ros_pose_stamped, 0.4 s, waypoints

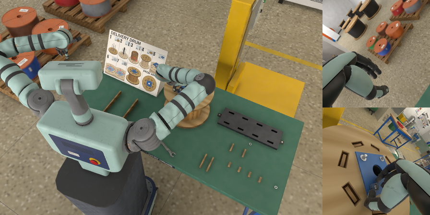R 479 -252 195, 0 -1 -100, 45 -89 1, 12, tips 14 22 91, 14 56 92, 5 36 62. L 398 377 348, 0 0 -100, -41 -91 0, 27, tips 13 -20 104, 18 -59 105, 3 -59 105. Base. Camera -380 -450 1289, 54 20 -82, 33 -95 -1
right_pose: {position: {x: 0.4792, y: -0.2524, z: 0.1949}, orientation: {x: 0.973, y: 0.230, z: -0.002, w: 0.003}}
right_gripper: {position: 0.0116}
right_thumb: {thumb_x: 0.0143, thumb_y: 0.0221, thumb_z: 0.0906}
right_index: {index_x: 0.0143, index_y: 0.0562, index_z: 0.0919}
right_middle: {middle_x: 0.0053, middle_y: 0.0363, middle_z: 0.0622}
left_pose: {position: {x: 0.3980, y: 0.3768, z: 0.3482}, orientation: {x: 0.978, y: -0.209, z: 0.002, w: 0.001}}
left_gripper: {position: 0.0265}
left_thumb: {thumb_x: 0.0126, thumb_y: -0.0200, thumb_z: 0.1040}
left_index: {index_x: 0.0178, index_y: -0.0589, index_z: 0.1051}
left_middle: {middle_x: 0.0033, middle_y: -0.0593, middle_z: 0.1051}
base: {forward: 0.0000, left: 0.0000, turn_left: 0.000}

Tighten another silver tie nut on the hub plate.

right_pose: {position: {x: 0.4799, y: -0.2532, z: 0.1949}, orientation: {x: 0.800, y: 0.601, z: -0.002, w: 0.000}}
right_gripper: {position: 0.0044}
right_thumb: {thumb_x: 0.0143, thumb_y: 0.0262, thumb_z: 0.0905}
right_index: {index_x: 0.0143, index_y: 0.0509, index_z: 0.0917}
right_middle: {middle_x: 0.0053, middle_y: 0.0365, middle_z: 0.0615}
left_pose: {position: {x: 0.3978, y: 0.3763, z: 0.3484}, orientation: {x: 0.978, y: -0.207, z: 0.001, w: 0.007}}
left_gripper: {position: 0.0266}
left_thumb: {thumb_x: 0.0128, thumb_y: -0.0209, thumb_z: 0.1040}
left_middle: {middle_x: 0.0034, middle_y: -0.0588, middle_z: 0.1051}
base: {forward: -0.0006, left: -0.0001, turn_left: 0.001}
